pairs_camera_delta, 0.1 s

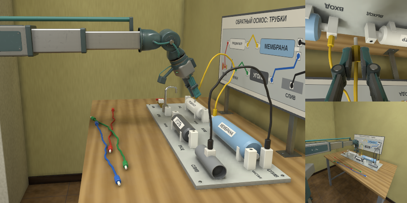R 160 -33 1132, 45 79 40, -42 -21 88, 13. Base. Camera 1209, 1 -97 -22

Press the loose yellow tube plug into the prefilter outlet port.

position x=+35 y=+3 z=+47 rotation rx=+5.0 ry=-0.3 rz=-9.8 grip=-13 | base forward=+0 left=+0 turn_left=+0.0
